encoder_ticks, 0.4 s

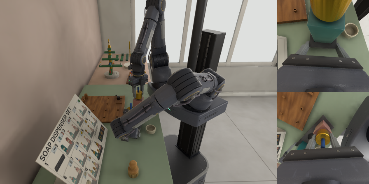R joints -64 26 -41 132 -2 37 110, 295 -97 147, 0 0 -100, -99 -12 0, 46. L joints 10 65 17 80 -6 63 -125, 448 59 24, -45 -46 -76, -71 70 0, 88. Torso joints 520. Base. Camera 768 644 672, -47 -73 -50, -84 54 0
1320,2349,1579,3545,2023,2464,3296,46,2161,2789,2240,2962,1983,2765,627,88,520,0,0,2048

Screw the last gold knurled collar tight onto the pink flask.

1317,2351,1575,3544,2027,2466,3310,56,2161,2789,2240,2962,1983,2766,627,81,520,0,0,2048
